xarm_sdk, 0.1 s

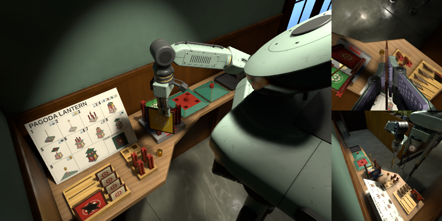R 543 -8 322, 0 0 -100, -47 88 0, 3. Base. Camera 56 422 889, 56 -50 -66, -69 -73 -4
arm.set_servo_cartesian([543.4, -8.2, 322.1, 179.7, 0.1, -152.0])
arm.set_gripper_position(21)
base.move(0.0, 0.0, 0.0)

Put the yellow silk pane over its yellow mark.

arm.set_servo_cartesian([549.0, -63.0, 321.4, 180.2, -0.3, -158.7])
arm.set_gripper_position(0)
base.move(-0.2, 0.0, 0.0)
